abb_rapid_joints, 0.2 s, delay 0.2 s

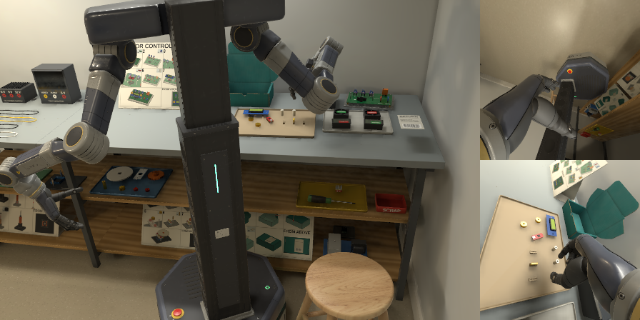R joints -49 -53 96 100 90 -89 -65, 231 -455 901, -3 5 -100, 84 54 0, 21, tips 15 22 124, 15 72 125, 7 43 74, -10 40 66, -21 39 60. L joints -36 -52 76 69 67 -100 56, 25 425 748, 26 -89 -38, 48 -23 85, 96, tips 15 12 123, 21 -106 124, 4 -106 125, -13 -107 122, -28 -104 102. Torso joints 599. Base. Camera -1228 220 1545, 83 -24 -50, -30 -95 -6
T_ROB_R: MoveAbsJ [-48.7,-53.4,96.2,99.8,89.9,-89.4,-65.5], vmax, fine, tool0;
T_ROB_R: g_MoveTo 21.0;
T_ROB_R: Set_thumb [14.9,21.6,124.4];
T_ROB_R: Set_index [14.6,72.1,124.9];
T_ROB_R: Set_middle [6.6,43.1,73.5];
T_ROB_R: Set_ring [-10.0,40.5,66.3];
T_ROB_R: Set_little [-21.1,38.7,59.9];
T_ROB_L: MoveAbsJ [-35.7,-52.2,76.0,68.8,67.5,-100.1,56.2], vmax, fine, tool0;
T_ROB_L: g_MoveTo 96.0;
T_ROB_L: Set_thumb [15.0,12.0,123.1];
T_ROB_L: Set_index [21.1,-105.7,124.2];
T_ROB_L: Set_middle [4.0,-106.2,125.3];
T_ROB_L: Set_ring [-12.5,-106.9,121.5];
T_ROB_L: Set_little [-28.1,-104.4,102.2];
Set_torso [599.0];
Set_base [0.0,0.0,0.0];

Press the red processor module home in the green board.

T_ROB_R: MoveAbsJ [-62.8,-55.3,93.2,101.4,93.5,-95.6,-80.2], vmax, fine, tool0;
T_ROB_R: Set_thumb [14.9,21.1,124.1];
T_ROB_R: Set_index [14.5,71.9,124.9];
T_ROB_R: Set_middle [6.6,43.2,73.8];
T_ROB_R: Set_ring [-10.1,40.5,66.0];
T_ROB_R: Set_little [-21.3,39.2,59.5];
